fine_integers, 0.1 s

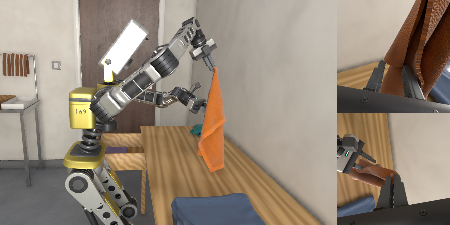R 511 -72 1291, 56 12 -82, 81 14 57, 4. L 538 -71 1080, 77 -56 -31, -59 -81 0, 32. Base. Camera 171 -1209 1363, 13 96 -24, 99 -12 5
51109,-7174,129119,17250,20592,6684,375,53810,-7117,108003,21725,-7120,15736,3235,0,0,0

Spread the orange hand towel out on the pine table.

51119,-7162,129160,17283,20565,6697,0,53805,-7120,108005,21725,-7121,15737,3236,-1,1,2
